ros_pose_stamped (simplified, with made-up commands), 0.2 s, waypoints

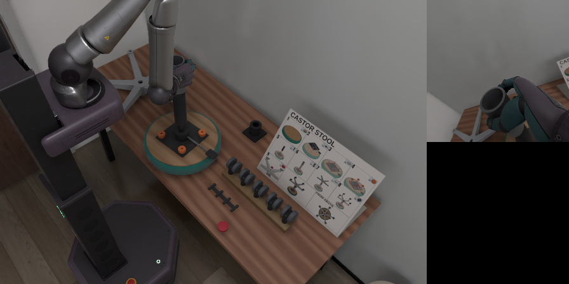R 418 13 454, 28 86 -43, 95 -31 0, 56, tips 15 10 124, 23 81 125, 6 82 125, -10 43 55, -22 42 51. Base. Camera -189 -859 1307, 43 47 -77, 75 -67 1
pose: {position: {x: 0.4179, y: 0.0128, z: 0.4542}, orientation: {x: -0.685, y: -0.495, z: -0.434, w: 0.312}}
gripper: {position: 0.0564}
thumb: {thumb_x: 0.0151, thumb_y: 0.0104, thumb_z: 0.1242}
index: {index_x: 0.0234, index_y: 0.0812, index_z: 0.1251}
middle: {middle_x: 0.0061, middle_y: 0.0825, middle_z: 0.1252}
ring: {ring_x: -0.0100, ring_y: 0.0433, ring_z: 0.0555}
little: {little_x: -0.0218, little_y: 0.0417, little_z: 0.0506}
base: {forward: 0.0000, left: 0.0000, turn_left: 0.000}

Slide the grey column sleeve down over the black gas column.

pose: {position: {x: 0.4186, y: 0.0121, z: 0.4445}, orientation: {x: -0.687, y: -0.496, z: -0.430, w: 0.311}}
gripper: {position: 0.0420}
thumb: {thumb_x: 0.0161, thumb_y: 0.0278, thumb_z: 0.1223}
index: {index_x: 0.0227, index_y: 0.0724, index_z: 0.1242}
middle: {middle_x: 0.0061, middle_y: 0.0722, middle_z: 0.1233}
ring: {ring_x: -0.0102, ring_y: 0.0436, ring_z: 0.0553}
little: {little_x: -0.0214, little_y: 0.0417, little_z: 0.0506}
